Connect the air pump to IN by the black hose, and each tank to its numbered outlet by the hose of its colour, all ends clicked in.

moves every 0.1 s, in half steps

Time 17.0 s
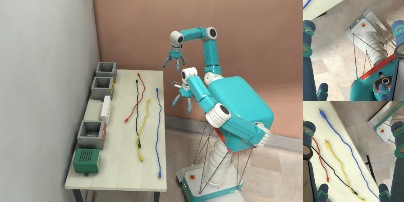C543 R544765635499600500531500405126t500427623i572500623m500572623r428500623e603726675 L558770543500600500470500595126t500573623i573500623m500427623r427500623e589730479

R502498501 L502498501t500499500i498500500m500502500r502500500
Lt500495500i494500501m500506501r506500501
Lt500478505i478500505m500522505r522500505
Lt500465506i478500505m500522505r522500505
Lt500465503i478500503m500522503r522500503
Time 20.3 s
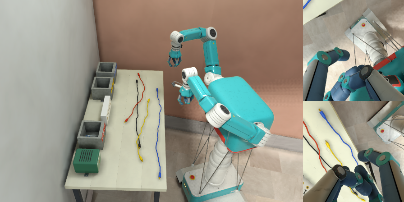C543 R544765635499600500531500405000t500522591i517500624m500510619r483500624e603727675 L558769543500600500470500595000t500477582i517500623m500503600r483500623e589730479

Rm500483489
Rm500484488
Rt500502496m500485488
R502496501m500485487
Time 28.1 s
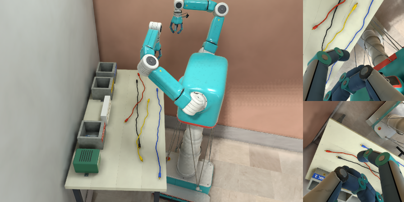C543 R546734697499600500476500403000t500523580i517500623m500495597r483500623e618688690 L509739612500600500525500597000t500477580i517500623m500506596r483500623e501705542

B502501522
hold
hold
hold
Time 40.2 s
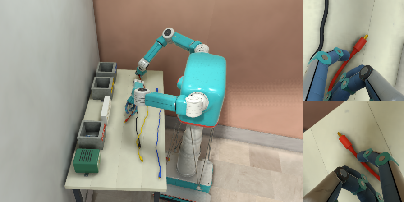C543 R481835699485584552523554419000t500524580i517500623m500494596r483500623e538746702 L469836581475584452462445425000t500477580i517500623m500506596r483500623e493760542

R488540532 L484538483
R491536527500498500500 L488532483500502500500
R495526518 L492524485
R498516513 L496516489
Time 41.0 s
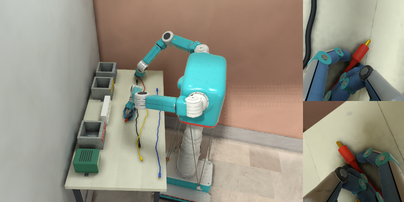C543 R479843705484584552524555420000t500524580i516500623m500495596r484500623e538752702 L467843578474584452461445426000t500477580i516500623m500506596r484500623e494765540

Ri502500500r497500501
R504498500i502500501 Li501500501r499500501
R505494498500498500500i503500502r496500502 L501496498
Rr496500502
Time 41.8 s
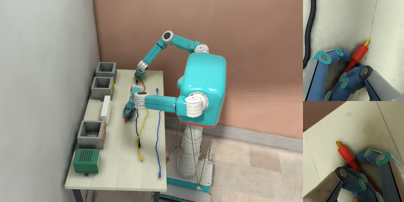C543 R480843704484584552525555420000t500523580i517500623m500494596r483500624e538752702 L466843577474584452461445426000t500477580i516500623m500506596r484500623e494765540

Rr506500497 Li487500496r513500496
Rr503500497 Li487500496r514500496
Rr499500500 Li488500495m500508487r511500495
Rr497500501 Li485500493r515500492
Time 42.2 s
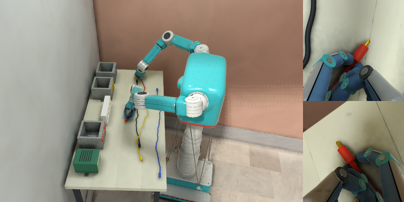C543 R480843705484584552525555420000t500524580i517500623m500494596r486500622e538752702 L467843577474584452461445426000t500477580i509500622m500506596r491500622e494765540

Li485500492r516500491
Rr498500501
hold
hold
hold
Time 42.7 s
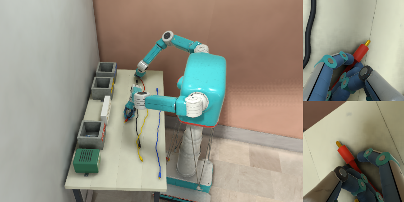C543 R480843704484584552525555420000t500524580i517500623m500494596r484500623e538752702 L467843578474584452461445426000t500477580i509500623m500506596r492500623e494765540

Ri487500496r513500496
hold
Ri487500495r513500495
Ri488500495r512500495
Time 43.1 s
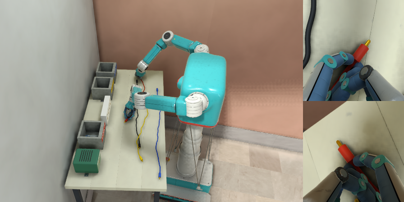C543 R480843704484584552525555420000t500524580i508500621m500494596r492500621e538752702 L467843578474584452461445426000t500477580i509500623m500506596r492500623e494765540

Ri487500494r514500493
Ri487500494
L502498501
Ri487500493
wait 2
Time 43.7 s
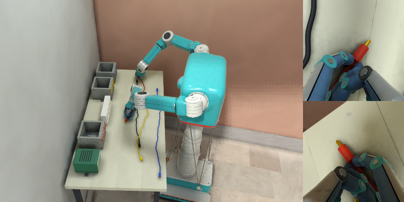C543 R480843704484584552525555420000t500524580i508500622m500494596r492500622e538752702 L467843578474584452461445426000t500477580i509500623m500506596r492500623e494765540

R500476500 L503484499
R499454497500498500500e507468508 L501468498
R495436488499490502500 L500456496500506500500
R487430478498480504500 L503452490500514500500e482460478
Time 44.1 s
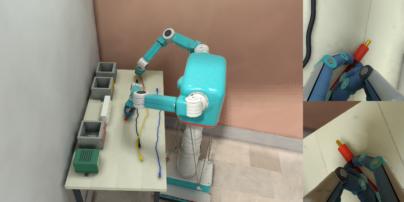C543 R479835703482584551528555421000t500524580i507500622m500494596r492500622e540746704 L466838577473584452460445427000t500477580i509500623m500506596r492500623e492762538

R472440454497474505500 L502452483500520500500e480454468
R457456434497472505500 L501454476501522498500e481456459
R457476418498472504500 L499460466501524498500
R463492409496472503500 L498468456500526500500
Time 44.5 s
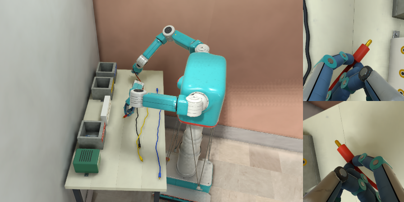C543 R470825690469584545542554427000t500524580i507500622m500494596r492500622e537741701 L466828572466584458447446434000t500477580i509500623m500506596r492500623e488752529

R474498406496472504500e470502467 L499480453500524500500
R482498403496470504500 L498486450500524500500
R487496402496470504500 L498492445500524500500
R490496401496472504500 L498496445500524500500
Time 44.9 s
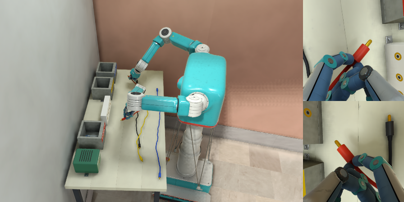C543 R465825668458584534555554436000t500523580i507500622m500494596r492500622e531742694 L465825561459584465436446445000t500477580i509500623m500506596r492500623e485746516

R494498401496470504500 L500498446500524500500
R496498402496470504500 L500498446500524500500
R499498401494472504500 L499496448498526499500
R499498401495472502500e475506461 L499496448499526497500
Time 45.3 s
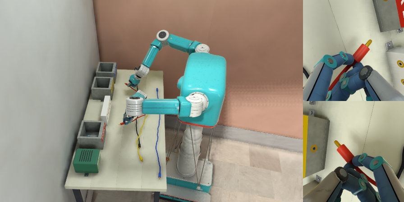C543 R463826646449584520567553448000t500524580i507500622m500494596r492500622e525744687 L465825550453584474427446459000t500477580i509500623m500506596r492500623e485743502

R501498400495470502500e475502456 L498496445501524498500e511478438
R501496400495470502500 L496498446500524500500
R500496402494472504500 L495498448500524500500
R500498403495472502500 L492502449500524500500
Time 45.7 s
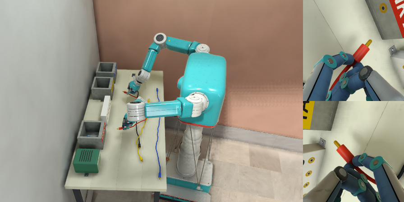C543 R463826623445583505576553462000t500524580i507500622m500494596r492500622e520745677 L464825538449585483420447473000t500477580i509500623m500506596r492500623e488738488

R499498401495472502500 L484506452500526500500
R496500402495472502500 L477512457500526500500
R483508410493472501500 L471516465500524500500
R469516424493472501500 L464518473500524500500
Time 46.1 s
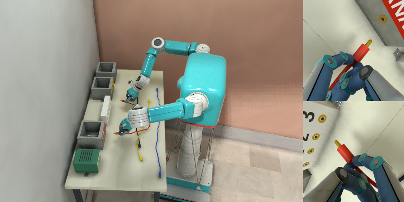C543 R461827602445583490582552477000t500524580i507500622m500494596r492500622e516748666 L458828529447585493416447489000t500477580i509500623m500506596r492500623e493737477

R459524448496476500500 L464520482500520500500
R453528469496480500500 L467518490500514500500
R457524487497488501500 L475514496500508500500
R468518497 L480510499
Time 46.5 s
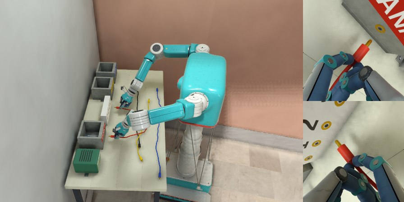C543 R451833593447583480585551488000t500524580i507500622m500494596r492500622e515754657 L451833527447585499415447499000t500477580i509500623m500506596r492500623e493739475

R482508500 L489504499
R496500500
hold
hold
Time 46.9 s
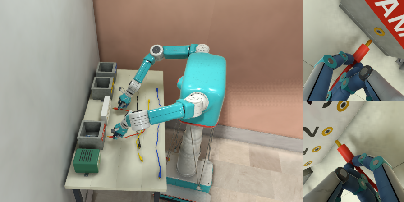C543 R449834593447582479585551488000t500524580i507500622m500494596r492500622e515755656 L449834527447585499415447499000t500477580i509500623m500506596r492500623e493740475

R491496500 L491498504
R480496499 L481500506
R479496498 L478500504
R480496499 L481500502
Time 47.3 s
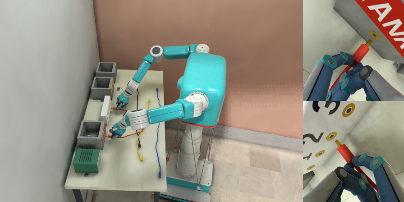C543 R445834593447583479585551488000t500524580i507500622m500494596r492500622e515756654 L446834528447585499415447499000t500477580i509500623m500506596r492500623e492740477

R485496499 L486498502
R492496498 L491498500
R494496499 L494496499
R493496501 L494496499
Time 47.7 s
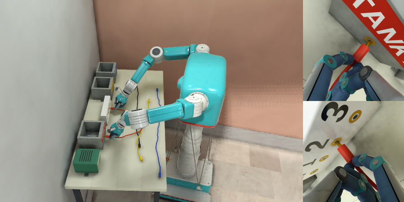C543 R443834593448583479585551488000t500524580i507500622m500494596r492500622e515757652 L443835528447585499415447499000t500477580i509500623m500506596r492500623e492740478

R492496503 L494494499
R492494503 L493494501
R489494504 L491492500
R488492505 L489490499
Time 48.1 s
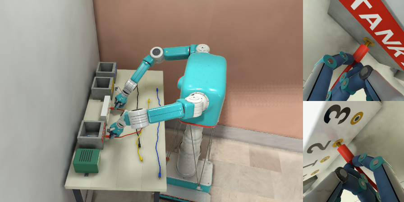C543 R442834593448583479585551488000t500524580i507500622m500494596r492500622e515757651 L443834528447585499415447499000t500477580i509500623m500506596r492500622e492740478

hold
hold
hold
hold
R489496504 L487494498
